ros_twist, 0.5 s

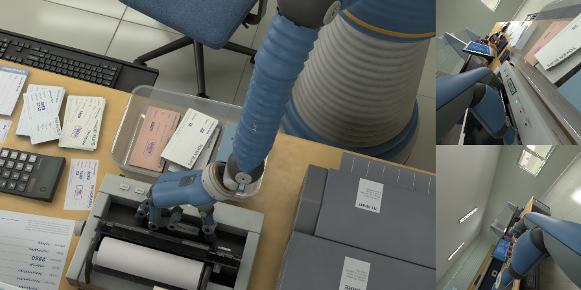R 683 -79 1098, -9 99 8, 100 9 3, 154, tips 26 -17 196, 37 167 199, 7 168 200, -22 168 194. L 412 906 826, 0 36 -93, -100 -2 -1, 111, tips 26 18 196, 27 -167 197, 11 -70 119, -18 -65 107. Camera 198 1453 2350, 10 -46 -88, -96 -27 3

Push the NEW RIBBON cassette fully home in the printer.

right_twist: {linear: {x: 0.000, y: 0.000, z: 0.000}, angular: {x: 0.00, y: 0.00, z: 0.00}}
right_gripper: {position: 0.154}
right_thumb: {thumb_x: 0.000, thumb_y: 0.000, thumb_z: 0.000}
right_index: {index_x: 0.000, index_y: 0.000, index_z: 0.000}
right_middle: {middle_x: 0.000, middle_y: 0.000, middle_z: 0.000}
right_ring: {ring_x: 0.000, ring_y: 0.000, ring_z: 0.000}
left_twist: {linear: {x: -0.024, y: -0.002, z: 0.040}, angular: {x: 0.00, y: 0.00, z: 0.00}}
left_gripper: {position: 0.095}
left_thumb: {thumb_x: 0.000, thumb_y: -0.019, thumb_z: 0.006}
left_index: {index_x: -0.002, index_y: 0.022, index_z: 0.005}
left_middle: {middle_x: 0.000, middle_y: 0.000, middle_z: 0.000}
left_ring: {ring_x: 0.000, ring_y: 0.000, ring_z: -0.002}
